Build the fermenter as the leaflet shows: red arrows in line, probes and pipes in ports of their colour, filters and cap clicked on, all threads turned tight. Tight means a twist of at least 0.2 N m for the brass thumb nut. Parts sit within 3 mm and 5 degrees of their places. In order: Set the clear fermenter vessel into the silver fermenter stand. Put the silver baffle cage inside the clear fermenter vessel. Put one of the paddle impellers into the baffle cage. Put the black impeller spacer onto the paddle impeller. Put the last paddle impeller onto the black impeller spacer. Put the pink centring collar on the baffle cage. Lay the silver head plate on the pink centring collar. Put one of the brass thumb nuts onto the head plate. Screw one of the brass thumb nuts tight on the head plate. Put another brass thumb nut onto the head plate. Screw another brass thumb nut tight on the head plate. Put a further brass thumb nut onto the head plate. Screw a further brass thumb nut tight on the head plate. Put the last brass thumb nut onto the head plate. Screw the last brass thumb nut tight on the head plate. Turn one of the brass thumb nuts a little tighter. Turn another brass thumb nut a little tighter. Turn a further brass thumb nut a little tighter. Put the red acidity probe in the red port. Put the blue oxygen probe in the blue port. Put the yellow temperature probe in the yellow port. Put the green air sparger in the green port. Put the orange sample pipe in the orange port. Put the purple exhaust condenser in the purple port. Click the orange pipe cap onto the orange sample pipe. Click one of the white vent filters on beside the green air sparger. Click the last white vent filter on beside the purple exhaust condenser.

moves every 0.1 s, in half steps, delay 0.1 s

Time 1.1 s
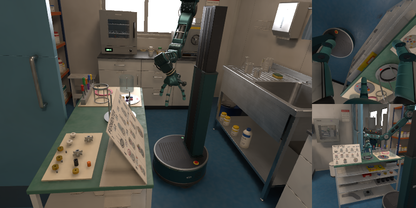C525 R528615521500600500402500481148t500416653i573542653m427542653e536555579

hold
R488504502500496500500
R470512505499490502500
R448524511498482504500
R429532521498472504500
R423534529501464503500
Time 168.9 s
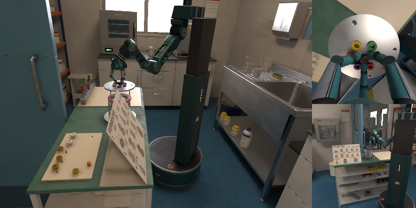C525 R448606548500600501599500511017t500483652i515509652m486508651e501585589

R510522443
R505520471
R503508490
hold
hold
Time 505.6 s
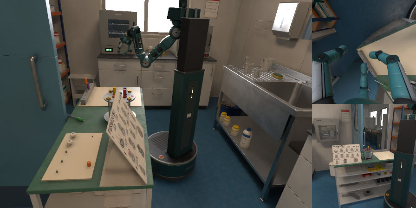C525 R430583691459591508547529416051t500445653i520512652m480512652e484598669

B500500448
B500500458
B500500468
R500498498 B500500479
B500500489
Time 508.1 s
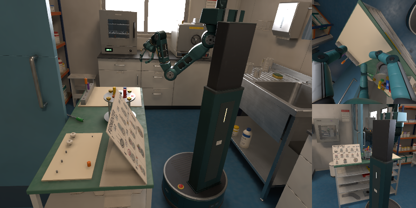C525 R484583616460591515532529410051t500445653i520512652m480512652e535598587

B448500500
B455500500
B462500500
B471500500
B479500500
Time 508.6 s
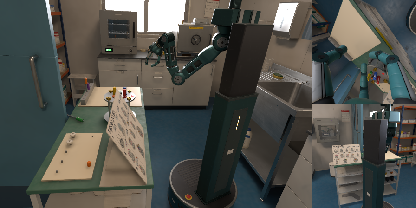C525 R494583596460591515532529410051t500445653i520512652m480512652e545598568

B488500500
hold
hold
hold
hold
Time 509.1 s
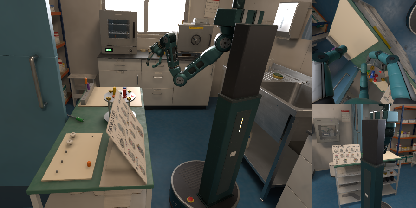C525 R495583594460591515532529410051t500445653i520512652m480512652e546598565

hold
hold
B500500504
B500500513
B500500526
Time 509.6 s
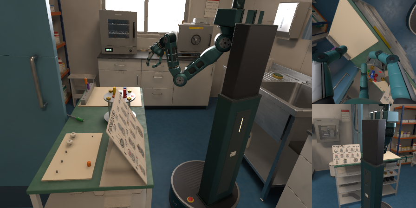C525 R495583593460591515532529410051t500445653i520512652m480512652e546598565

B500500539
R498500496 B499500549
B499500559
B499500567
B500500574
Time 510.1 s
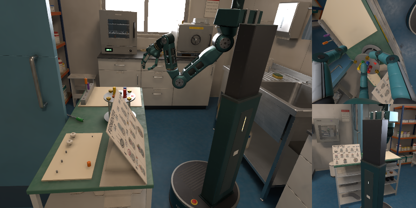C525 R486583570458591507549529417051t500445653i520512652m480512652e542598552

R500500500 B499500578
B499500582
B499500584
B500500584
B499500582
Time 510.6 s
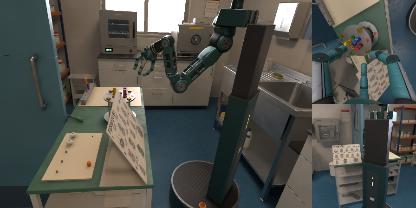C525 R482583533458591495570529435051t500445653i520512652m480512652e541598531

B499500578
B499500573
B500500566
B500500557
B500500546
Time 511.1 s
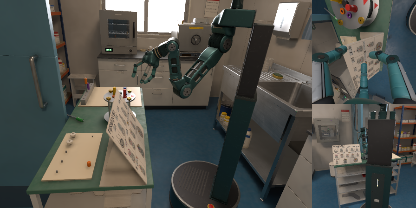C525 R487583500461591485584529454051t500445653i520512652m480512652e544598513

R500500503 B499500536
B499500524
B500500513
R500500503 B505500509
B517500518
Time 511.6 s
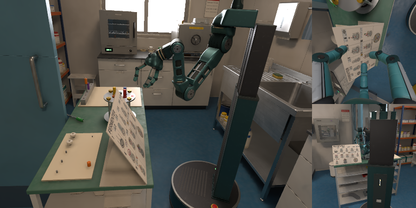C525 R490583490462591482587529461051t500445653i520512652m480512652e546598508

B532501534
R492502499 B546502549
B556503560
R493504497 B562503566
B563504568
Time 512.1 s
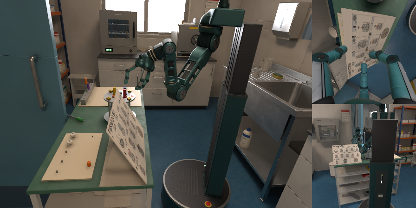C525 R478583478465591476592529474051t500445653i520512652m480512652e534598504

B559503564
B550503554
B538502540
B523501525
R507496502
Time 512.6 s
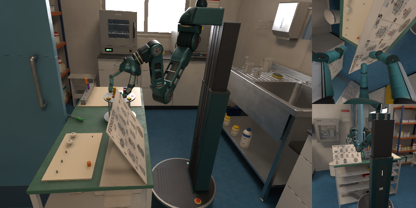C525 R466584458471591470596528493051t500445653i520512652m480512652e515598493

R506496504
hold
hold
hold
hold
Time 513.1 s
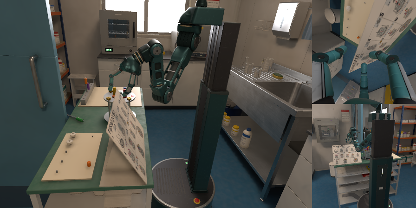C525 R467583458470591470596529493051t500445653i520512652m480512652e513598493

R500500500
hold
hold
hold
E499500
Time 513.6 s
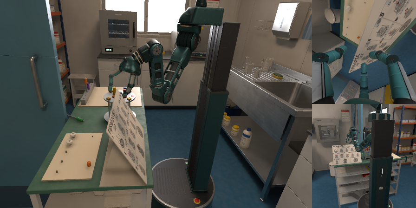C525 R467583458471591470596529493051t500445653i520512652m480512652e513598493

E485500
E458500
E423500
E394500
E381500
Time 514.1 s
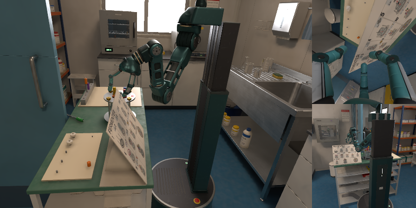C525 R467583458471591470596529493051t500445653i520512652m480512652e513598493

E389500
E416500
hold
hold
hold
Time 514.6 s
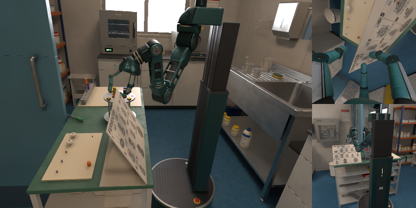C525 R467583458471591470596529493051t500445653i520512652m480512652e513598493

hold
hold
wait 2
R496492502494500506500
R489484507492502509500
R464480520496508507500
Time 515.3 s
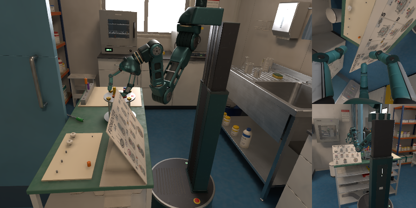C525 R466582458469589468595531492051t500445653i520512652m480512652e514598493

R436482531502512501500
R416492542510516492500
R408502547516518486500
R408516551515518488500
R413528554511516490500
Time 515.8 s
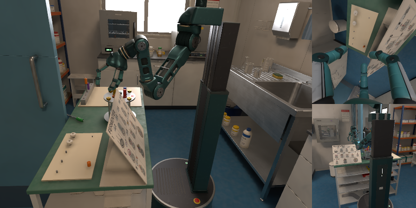C525 R448580467469592477595527483051t500445653i520512652m480512652e503593495

R418542557507516493500
R420550559505514496500
R425560557504514498500
R431566556504514498500
R433570555505514496500
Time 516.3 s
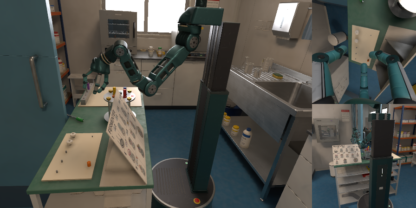C525 R427592482473595487593523472051t500445653i520512652m480512652e494593505

R435570556505512496500
R436570559504512498500
R436570562504512498500
R437568565504512498500
R437566565502512497500
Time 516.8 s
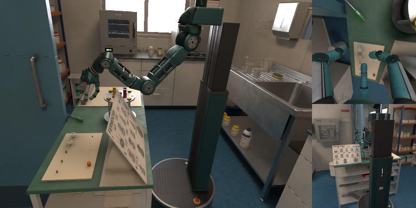C525 R411610497476597493591520463051t500445653i520512652m480512652e491595515

R439566566502512497500
R440566567502512497500
R445570567504510498500
R450574563504510498500
R461576549501508498500
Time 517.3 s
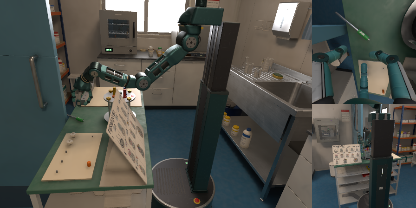C525 R394630516481598498587516454051t500445653i520512652m480512652e484591524

R473576533
R486568515
R495552504
R501528498
R501512498
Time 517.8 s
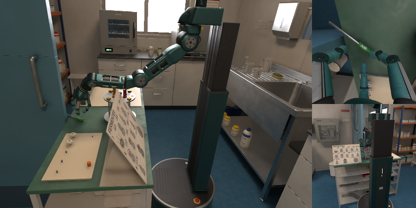C525 R391644520481598498586516452051t500445653i520512652m480512652e482589526

R501502498
hold
R500502500
R500512500
R500522500
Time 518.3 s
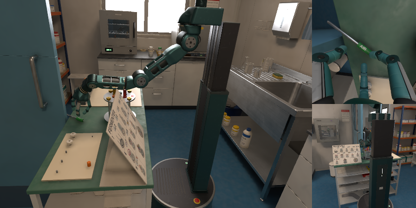C525 R391645520481598498586516452051t500445653i520512652m480512652e482589526

R498528499
R500528500
R500526500
R500524500
R500524500
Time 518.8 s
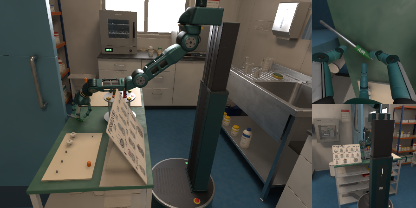C525 R391652520481598498586516452051t500445653i520512652m480512652e481588526

R499524502
R499516502
hold
hold
Ri496498501m504498501
hold
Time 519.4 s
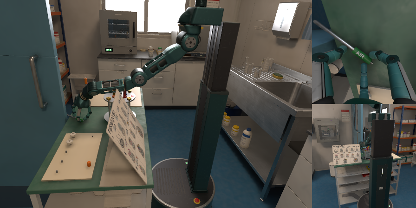C525 R391656520480598498586516452051t500445653i520512652m480512652e480587526

hold
Ri496498501m504498501
Rm504498501
Ri496498500
Ri496498500m504498500
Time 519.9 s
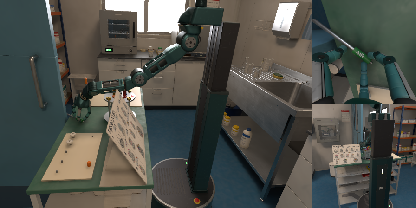C525 R391656520480598498586516452045t500445653i516510655m484509655e480587526

Rm504498500
Ri496498500m505497499
Ri495497499
hold
R500502500m504498499
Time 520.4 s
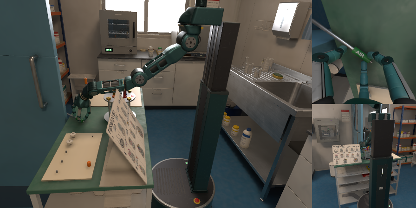C525 R391656520480598498586516452044t500445653i516509656m485509656e480587526

hold
hold
hold
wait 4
R500498500
R500490500e498486499
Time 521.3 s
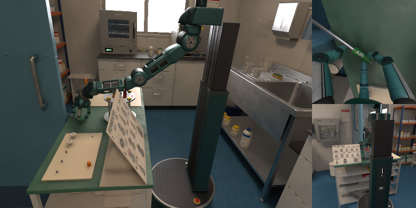C525 R391656520481598498586516452044t500445653i516509656m485509656e480587526

R500476500e498470499
R498458499e497454498
R500448500e501454498
R500438500e503458499
R502442501e503460499
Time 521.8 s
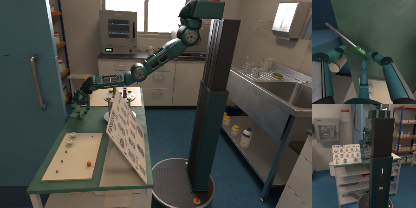C525 R390647520480598498586516452040t500445653i513507655m487507656e480579526

R500450500e501456498
R500456500e498452499
R500514500e492478498
R500532500e498524499
Re506548501
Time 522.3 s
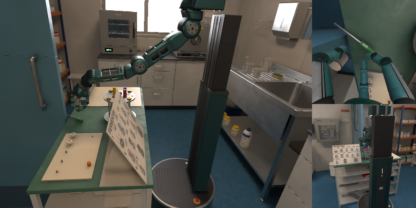C525 R391641520481598498586516452038t500445653i511506655m489507655e480569526

hold
hold
Ri504502500m496502500
hold
hold
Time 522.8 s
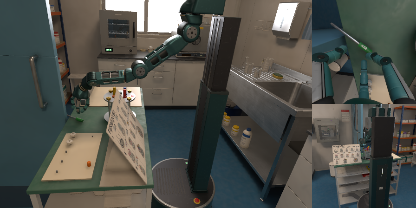C525 R391642520480598498586516452040t500445653i513507654m487507655e481575526

Ri504502500m496502500
Ri504502500m496502500
hold
Ri504502500m496502500
Ri504502500m496502500
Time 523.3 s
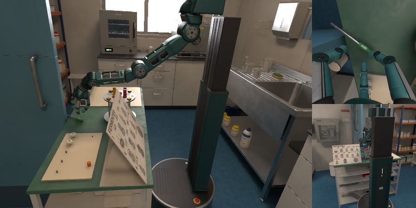C525 R391642520480598498586516452048t500445653i518510654m482511655e481575526

Ri504502499m496502499
Ri504502499m496502499
hold
Ri501500499m499501499
R500502500m501500499
R500510500e500510500
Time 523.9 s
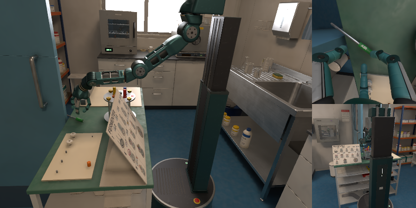C525 R391642520480598498586516452055t500445653i522513653m477513653e480575526

R500526500e500528500
R500544500e500542500
R500552500e498544499
R500548500e498542499
R500540500e500542500
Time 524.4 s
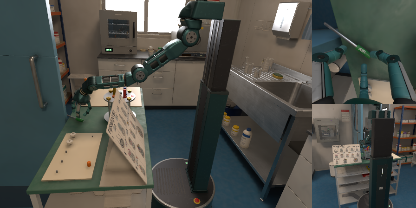C525 R391650520481598498586516452054t500445653i522513653m478513653e480582526

R500524500e502536501
R500508500
hold
hold
hold
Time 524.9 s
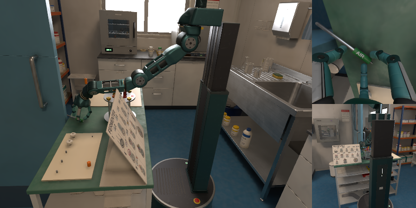C525 R391655520480598498586516452054t500445653i522513653m478513653e481588526

hold
R498500499502502501500
R498500499503502499500
R498500499503504499500
R500502500504504500500
R499502497504504500500
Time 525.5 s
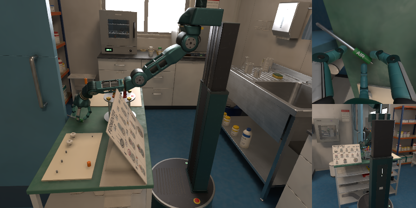C525 R390655520481598500586517451054t500445653i522513653m478513653e480587525

R499502497
R498504499503502499500
R500510500
hold
hold
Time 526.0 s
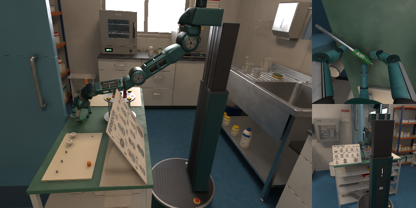C525 R390656520481598503584518449054t500445653i522513653m478513653e477583524

R500500500
hold
Ri496498501m504498501
hold
hold
Ri496498501m504498501
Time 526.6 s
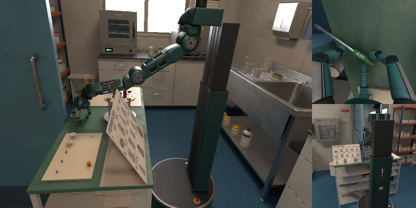C525 R390656520481598503584518450050t500445653i519511654m481511654e477583524

Ri496498501m504498501
hold
Ri496497500m505497500
Ri495497500m506497499
hold
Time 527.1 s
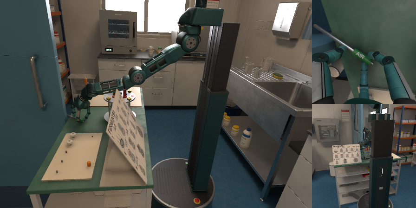C525 R390656520481598503584518450045t500445653i516509655m484509656e477583524

Ri494497498
Rm505497498
hold
hold
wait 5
R500496500
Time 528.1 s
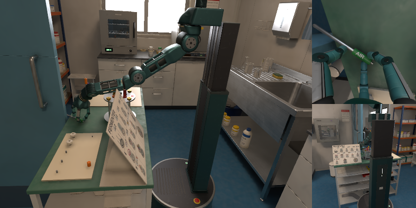C525 R390656520481598503584518450045t500444653i516509656m484509656e477583524

R500490500
R500484500
R501478503
R501472503503502499500
R500468504504504498500
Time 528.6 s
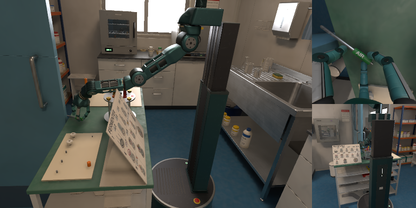C525 R390652520481598504584518449045t500444653i516509656m484509656e479586524

R497464505505504496500
R498466508506504494500
R498466511507502497500
R498470511507502497500
R500480507
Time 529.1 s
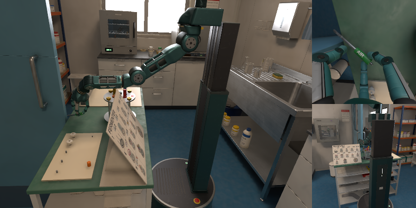C525 R390644522484598509583518448045t500444653i516509656m484509656e478584523

hold
hold
hold
R508488502
R516476508
R524468510
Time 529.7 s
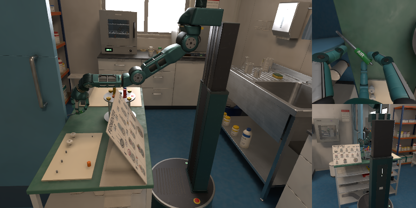C525 R390642523485598510583518448045t500444653i516509656m484509656e478584523

R528464512
R526462511
R526464511
R523466509
R521470508
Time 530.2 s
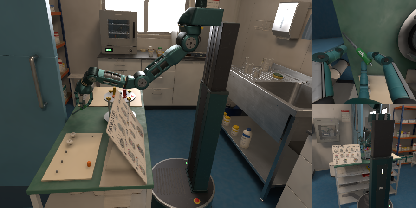C525 R397633525484598510583519448045t500444653i516509656m484509656e484592525

R513480506
hold
hold
hold
hold
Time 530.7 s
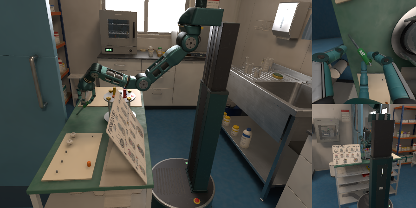C525 R400629527485598510583518448045t500444653i516509656m484509656e485593526

hold
R500496500
R500486500e500488500
R500474500e500474500
R500460500e500460500
R500450500e498454499
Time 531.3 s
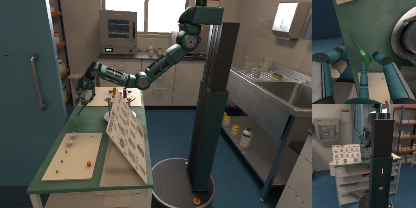C525 R399625527485598510583518448045t500444653i516509656m484509656e485589526

R500446500e498452499
R500448500e498454499
R500454500e500456500
R500456500e500456500
R500456500e500456500
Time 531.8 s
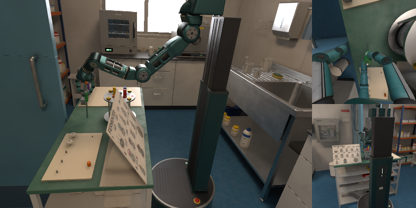C525 R399613527485598510583518448045t500444653i516509656m484509656e485577526

R502456501e500456500
R502456501e500456500
R500454500e500456500
R500458500e500458500
R500460500e500458500
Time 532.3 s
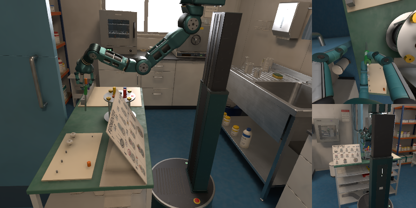C525 R399601527485598510583518448045t500444653i516509656m484509656e485566526

R500460500e500458500
R500460500e500458500
R500466500e503460499
R500478500e503470499
hold
